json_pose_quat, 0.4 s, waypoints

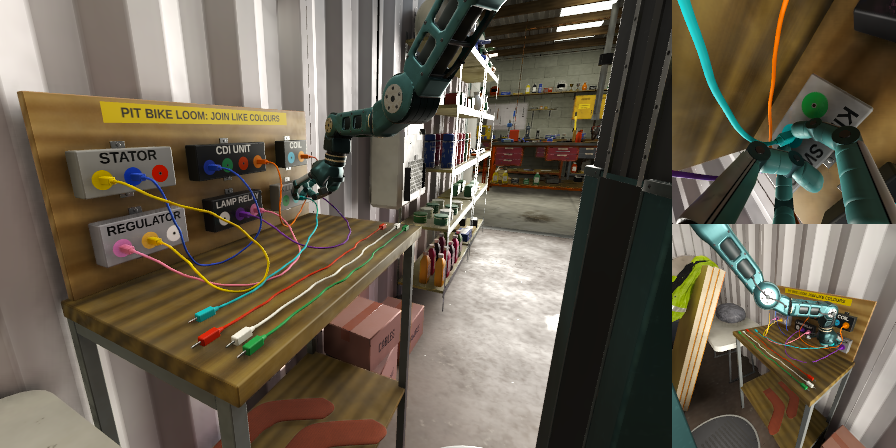R 552 -363 78, 74 -18 -64, 62 -16 77, 30, tips 0 29 105, 16 10 149, -19 11 151. Base. Camera 203 560 267, 25 -93 -27, -97 -25 -2
{"arm": {"position": [0.552, -0.363, 0.078], "rotation": [0.332, 0.714, 0.559, 0.260], "gripper": 0.030, "thumb": [0.000, 0.029, 0.105], "index": [0.016, 0.010, 0.149], "middle": [-0.019, 0.011, 0.151]}, "base": [0.000, 0.000, 0.000]}

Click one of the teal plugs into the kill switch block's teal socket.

{"arm": {"gripper": 0.029, "thumb": [0.000, 0.029, 0.106], "index": [0.018, 0.011, 0.151], "middle": [-0.015, 0.009, 0.152]}}
